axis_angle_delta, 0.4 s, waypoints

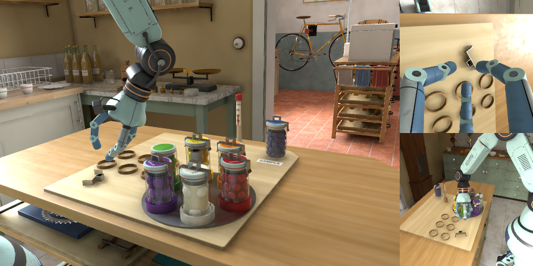R 374 69 104, -21 47 -85, 59 76 27, 36, tips 0 -26 146, 23 13 147, -22 13 146. Base. Camera -143 -511 366, 81 51 -30, 52 -85 -4

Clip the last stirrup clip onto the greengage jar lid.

position: 0.9 5.6 -4.3; rotation: 0.85 0.48 -0.24 10.3; index: 0.0 0.0 0.0; middle: 0.0 0.1 0.0
base: 0.0 0.0 0.0
